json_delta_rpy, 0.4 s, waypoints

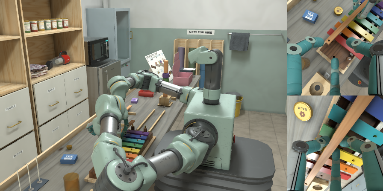R 432 -9 100, 5 -1 -100, -100 4 -5, 20, tips 0 -20 147, 14 10 145, -13 10 145. L 398 195 200, 42 -56 -71, -42 -82 39, 50, tips 0 33 147, 28 -17 146, -28 -17 147. Base. Camera -67 1060 665, 31 -90 -30, -94 -33 -1

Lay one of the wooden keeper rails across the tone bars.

{"right": {"position": {"x": 0.4, "y": 0.6, "z": -4.4}, "rotation": {"roll": 0.5, "pitch": 0.2, "yaw": 0.0}, "grip": 0.04, "thumb": {"thumb_x": 0.0, "thumb_y": 6.7, "thumb_z": -2.6}, "index": {"index_x": -2.4, "index_y": -3.6, "index_z": -1.6}, "middle": {"middle_x": 2.5, "middle_y": -3.7, "middle_z": -1.6}}, "left": {"position": {"x": 0.3, "y": -0.4, "z": 0.7}, "rotation": {"roll": 0.0, "pitch": 0.1, "yaw": -0.1}, "thumb": {"thumb_x": 0.0, "thumb_y": 0.1, "thumb_z": 0.0}, "index": {"index_x": 0.1, "index_y": -0.2, "index_z": -0.1}, "middle": {"middle_x": 0.0, "middle_y": -0.1, "middle_z": -0.1}}, "base": {"forward": -0.4, "left": 0.3, "turn_left": 0.0}}
